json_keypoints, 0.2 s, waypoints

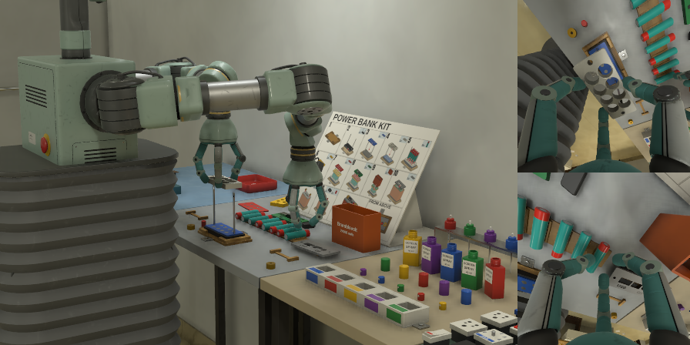R 527 -125 51, 0 0 -100, 0 -100 0, 31, tips 0 -23 146, 20 12 147, -20 12 147. L 370 3 147, 0 0 -100, 100 0 0, 59, tips 0 39 147, 32 -19 146, -32 -19 146. Base. Camera -588 -1786 577, 50 84 -20, 86 -51 -1
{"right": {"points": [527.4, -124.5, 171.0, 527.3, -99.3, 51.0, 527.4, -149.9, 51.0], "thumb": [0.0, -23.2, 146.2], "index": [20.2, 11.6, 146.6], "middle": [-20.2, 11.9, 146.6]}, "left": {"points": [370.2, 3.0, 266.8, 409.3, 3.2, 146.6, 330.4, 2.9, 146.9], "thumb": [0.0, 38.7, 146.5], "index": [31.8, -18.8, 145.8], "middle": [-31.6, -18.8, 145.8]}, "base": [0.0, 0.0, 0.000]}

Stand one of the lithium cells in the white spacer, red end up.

{"right": {"points": [527.5, -124.6, 171.0, 527.3, -99.0, 51.1, 527.4, -150.2, 51.0], "thumb": [0.0, -23.5, 146.3], "index": [20.5, 11.5, 147.0], "middle": [-20.8, 12.0, 146.7]}, "left": {"points": [369.7, 1.4, 260.6, 402.5, 2.0, 140.8, 338.7, 1.7, 140.3], "thumb": [0.0, 30.7, 144.6], "index": [29.7, -12.9, 144.8], "middle": [-29.5, -12.9, 144.8]}, "base": [0.1, 0.1, 0.000]}
